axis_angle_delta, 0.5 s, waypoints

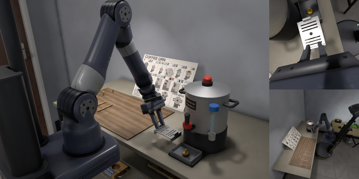R 425 -67 872, 0 -41 -91, -100 0 0, 27. Base. Camera -324 -720 1460, 63 68 -38, 72 -70 -6

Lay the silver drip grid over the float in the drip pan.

position: -1.3 -8.3 -0.6; rotation: -0.20 0.03 0.98 0.4; gripper: 0.1
base: 0.0 0.0 0.0
